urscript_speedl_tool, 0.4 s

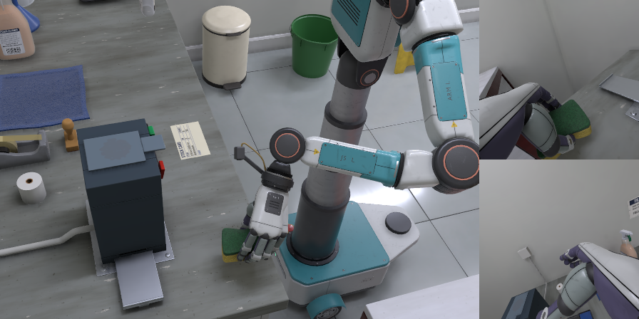R -134 549 1079, -13 43 -89, -99 -4 12, 93, tips 15 -10 122, 21 103 119, 4 105 123, -13 105 119, -28 101 98. L 59 928 650, -34 94 -10, -1 10 99, 47, tips 17 -13 123, 21 -75 123, 4 -75 123, -13 -70 120, -28 -71 108. Camera 1004, 4 72 69, 100 -5 0

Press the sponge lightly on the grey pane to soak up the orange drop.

speedl(in_tool([0.000, 0.000, 0.000, 0.00, 0.00, 0.00]), a=5) # right
rq_move(0) # right
set_thumb([0.000, 0.000, 0.000]) # right
set_index([0.000, 0.000, 0.000]) # right
set_middle([0.000, 0.000, 0.000]) # right
set_ring([0.000, 0.000, 0.000]) # right
set_little([0.000, 0.000, 0.000]) # right
speedl(in_tool([-0.043, 0.003, 0.101, 0.00, 0.00, 0.00]), a=5) # left
rq_move(165) # left
set_thumb([0.000, 0.000, 0.000]) # left
set_index([0.000, 0.000, 0.000]) # left
set_middle([0.000, 0.000, 0.000]) # left
set_ring([0.000, 0.000, 0.000]) # left
set_little([0.000, 0.000, 0.000]) # left
